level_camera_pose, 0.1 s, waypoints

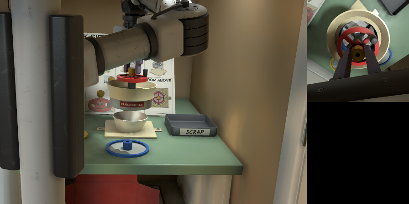R -51 172 1056, 0 100 1, 90 0 -43, 27. Base. Camera 1221, 1 25 97, 100 -6 0
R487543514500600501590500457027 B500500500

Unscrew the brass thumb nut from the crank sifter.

R487543514500600500598500518037
